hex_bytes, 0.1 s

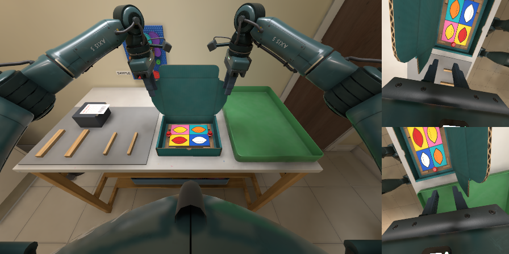R 137 262 459, -9 100 2, 0 -2 100, 35. L -142 266 453, 11 99 0, 0 0 -100, 35. Base. Head 0 46. Camera 501, 0 72 70, 100 0 0

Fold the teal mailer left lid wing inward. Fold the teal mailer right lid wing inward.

7E28A178C8007F5801AF37D0758793800800800AF1800800800800800
